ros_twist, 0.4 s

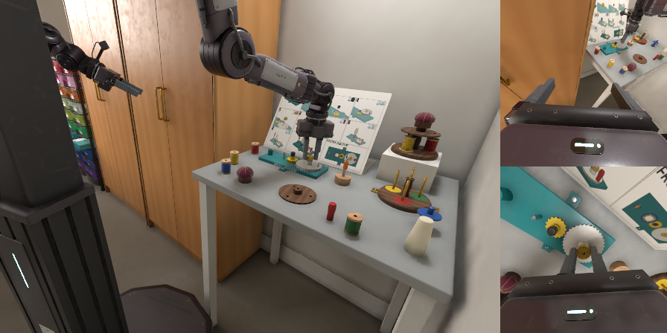R 460 -432 56, 0 0 -100, 34 -94 0, 27. L 373 195 226, 49 -72 -49, -80 -59 8, 110. Base. Camera -341 -481 347, 87 29 -40, 33 -94 5

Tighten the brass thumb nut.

right_twist: {linear: {x: 0.000, y: 0.000, z: 0.000}, angular: {x: 0.00, y: -0.01, z: -0.01}}
right_gripper: {position: 0.037}
left_twist: {linear: {x: 0.000, y: 0.000, z: 0.000}, angular: {x: 0.00, y: 0.00, z: 0.00}}
left_gripper: {position: 0.110}
cmd_vel: {linear: {x: 0.000, y: 0.000}, angular: {z: 0.000}}
